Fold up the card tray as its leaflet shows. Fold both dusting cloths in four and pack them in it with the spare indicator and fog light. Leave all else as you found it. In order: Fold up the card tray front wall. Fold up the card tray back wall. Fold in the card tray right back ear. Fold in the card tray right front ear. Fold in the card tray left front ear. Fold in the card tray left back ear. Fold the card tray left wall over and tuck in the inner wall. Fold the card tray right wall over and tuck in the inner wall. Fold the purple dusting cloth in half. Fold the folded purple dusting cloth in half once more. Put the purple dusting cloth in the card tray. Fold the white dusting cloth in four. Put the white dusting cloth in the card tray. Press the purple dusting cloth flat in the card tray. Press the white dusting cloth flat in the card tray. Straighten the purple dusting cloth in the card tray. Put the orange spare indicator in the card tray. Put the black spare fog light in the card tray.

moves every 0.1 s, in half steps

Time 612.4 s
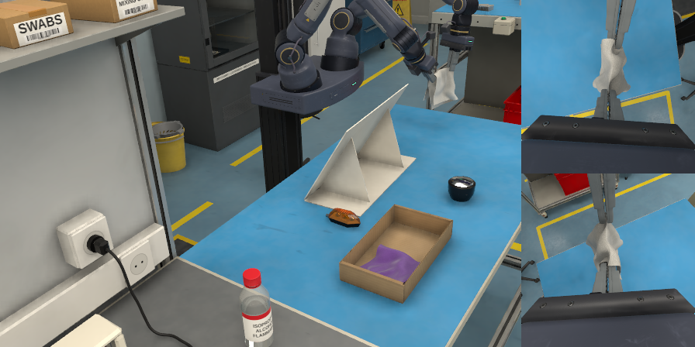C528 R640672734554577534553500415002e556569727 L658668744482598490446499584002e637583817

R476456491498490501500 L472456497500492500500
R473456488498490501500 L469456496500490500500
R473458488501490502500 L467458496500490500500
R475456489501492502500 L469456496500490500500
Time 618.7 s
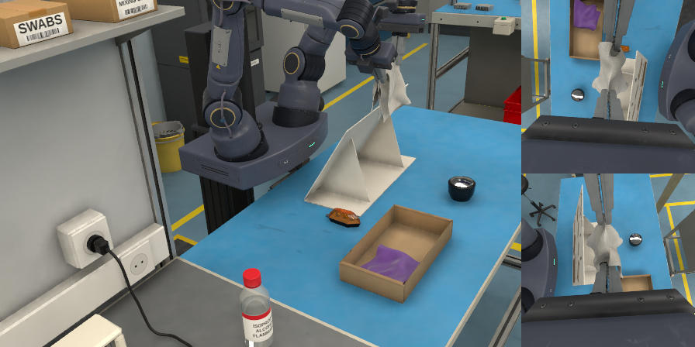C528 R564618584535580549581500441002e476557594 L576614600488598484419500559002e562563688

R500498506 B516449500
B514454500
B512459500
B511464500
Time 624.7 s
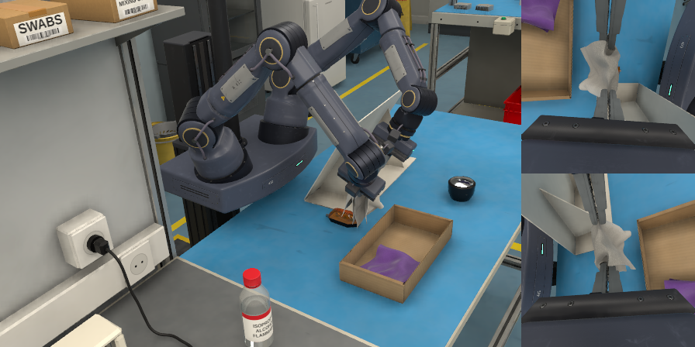C528 R547685563504574567572544447002e502582552 L559681580453588509427456553002e572586639

hold
hold
hold
L498500501501500502500
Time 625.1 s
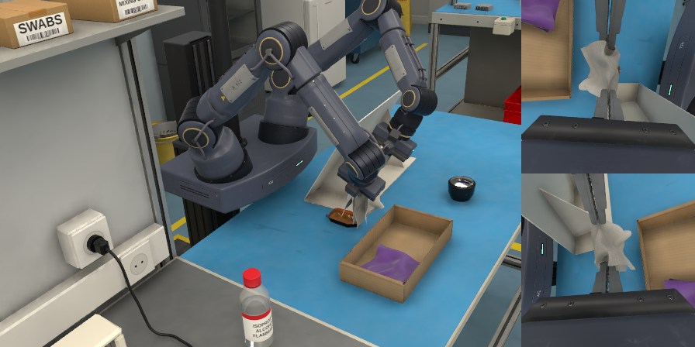C528 R547685563504574567572544447002e502582552 L559681580453588509427456553002e572586639

hold
hold
hold
hold
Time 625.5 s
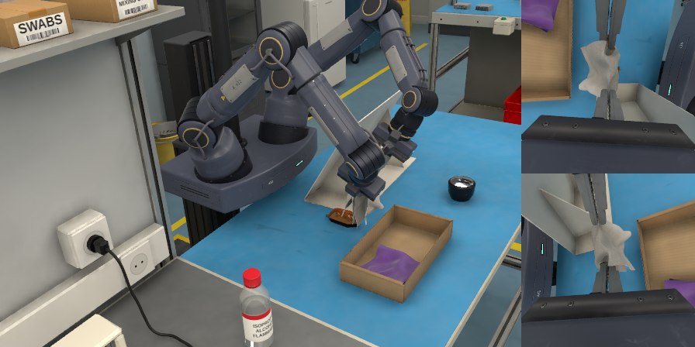C528 R547685563504574567572544447002e502582552 L559681580453588509428455553002e573587639

L498498501
hold
R500500500 L500500500
R502502499 L501502497
R505506496 L505506496
R510510492 L510508492
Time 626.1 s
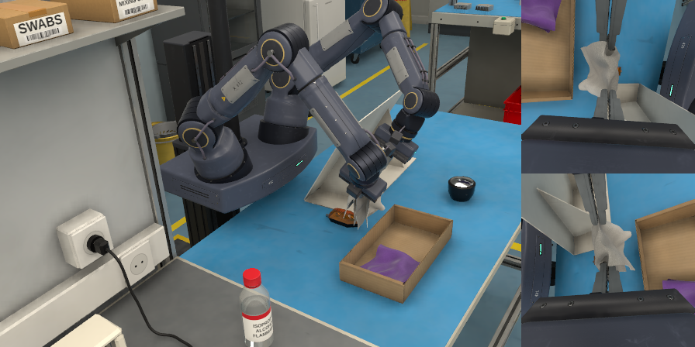C528 R548686562504574567572544447002e503583552 L560682579453588509428455553002e573588638

R515512489e513520487 L516510490
R518512485e512522485 L519512487
R518512485 L518512485
R520510485 L518512485
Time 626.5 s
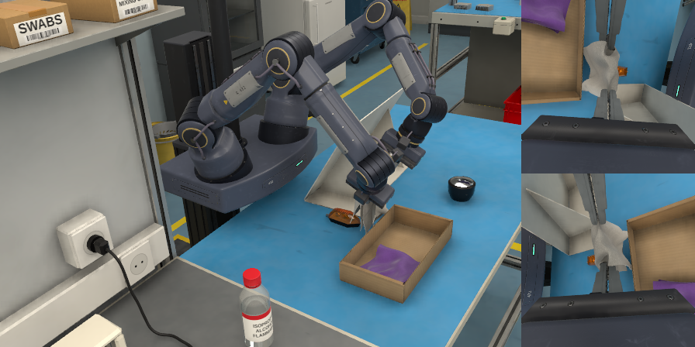C528 R552689559504574567572544447002e506587550 L564685576452588509428455552002e575591635

R520508485 L520508485
R520506485 L522506484
R522506484 L522506484
R522506484 L522506484
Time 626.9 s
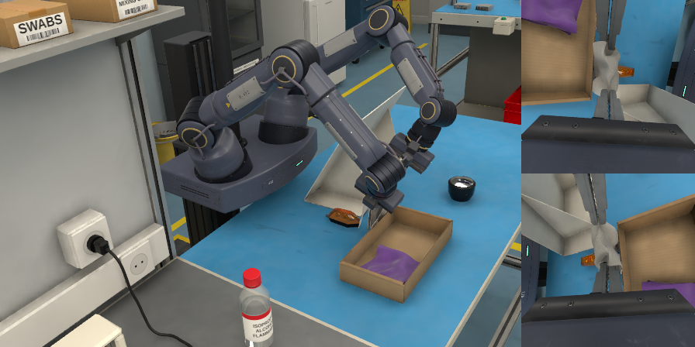C528 R557691556504574567572544447002e508591548 L568687573453588509428455552002e576595632

R522506484 L522506484499500498500
R520506485 L520508485
R520508485 L520508485
R520508485497500499500 L520508485499500498500
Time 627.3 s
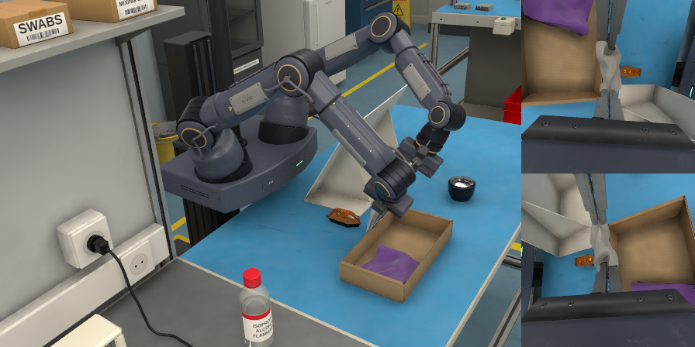C528 R562693552504574567572544447002e511596547 L574689569453588509427456553002e577599629

R522508484495498498500 L522510484
R522508484 L522510484499500496500
R520508485497500499500 L520510485497500497500
R518510485497500499500 L520510485497500497500
